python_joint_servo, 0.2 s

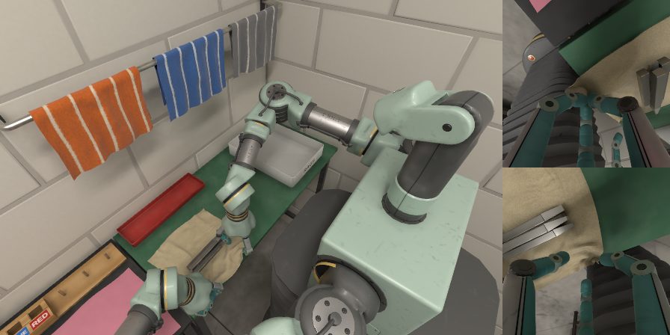R joints 99 -1 -110 110 -112 81 49, 349 73 876, 0 0 -100, -80 -60 0, 49, tips 0 -36 146, 27 15 146, -26 15 146. L joints 98 69 -124 133 -108 59 43, 317 237 849, -5 -37 -93, 100 -2 -4, 0, tips 0 9 144, 5 -3 142, -5 -3 141. Torso joints 347. Base. Camera 49 362 1625, 45 -53 -72, -78 -62 -3
right.servo_j([1.723, -0.016, -1.916, 1.925, -1.953, 1.413, 0.860])
right.gripper.move(0.049)
right.move_thumb(0.000, -0.036, 0.146)
right.move_index(0.027, 0.015, 0.146)
right.move_middle(-0.026, 0.015, 0.146)
left.servo_j([1.714, 1.198, -2.159, 2.328, -1.892, 1.035, 0.753])
left.gripper.move(0.000)
left.move_thumb(0.000, 0.009, 0.144)
left.move_index(0.005, -0.003, 0.142)
left.move_middle(-0.005, -0.003, 0.141)
torso.move(0.347)
base.move(0.000, 0.000, 0.000)

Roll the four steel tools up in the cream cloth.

right.servo_j([1.719, -0.005, -1.925, 1.964, -1.988, 1.392, 0.865])
right.gripper.move(0.052)
right.move_thumb(0.000, -0.035, 0.147)
right.move_index(0.030, 0.018, 0.147)
right.move_middle(-0.030, 0.017, 0.147)
left.gripper.move(0.027)
left.move_thumb(0.000, -0.014, 0.127)
left.move_index(-0.022, 0.012, 0.117)
left.move_middle(0.021, 0.012, 0.117)
